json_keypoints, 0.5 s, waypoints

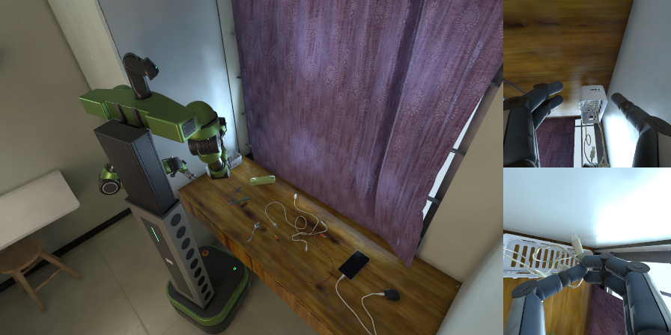R 580 157 229, 56 34 -76, 82 -5 58, 0, tips 0 -10 128, 12 3 131, -12 1 130. L 304 212 141, 46 -8 -89, 37 92 10, 70, tips 0 44 144, 12 -43 145, -12 -43 145. Base. Camera -585 -914 1279, 63 45 -64, 52 -85 -9
{"right": {"points": [512.9, 116.0, 319.6, 571.5, 157.2, 222.8, 587.8, 156.2, 234.3], "thumb": [0.0, -10.0, 128.0], "index": [11.5, 2.5, 131.1], "middle": [-11.5, 1.2, 130.4]}, "left": {"points": [249.3, 222.1, 247.0, 320.5, 253.7, 145.4, 287.5, 170.9, 136.0], "thumb": [0.0, 44.2, 143.8], "index": [11.5, -42.6, 145.3], "middle": [-11.5, -42.5, 145.4]}, "base": [0.0, 0.0, 0.000]}

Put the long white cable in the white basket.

{"right": {"points": [502.0, 117.8, 275.8, 555.9, 170.0, 181.6, 563.0, 183.0, 195.0], "thumb": [0.0, 1.2, 120.4], "index": [11.5, -8.0, 124.1], "middle": [-11.5, -7.8, 124.2]}, "left": {"points": [249.3, 222.1, 247.0, 320.6, 253.8, 145.4, 287.5, 170.8, 136.0], "thumb": [0.0, 43.5, 143.4], "index": [11.5, -42.5, 145.3], "middle": [-11.5, -41.8, 145.4]}, "base": [-0.1, 0.1, 0.000]}
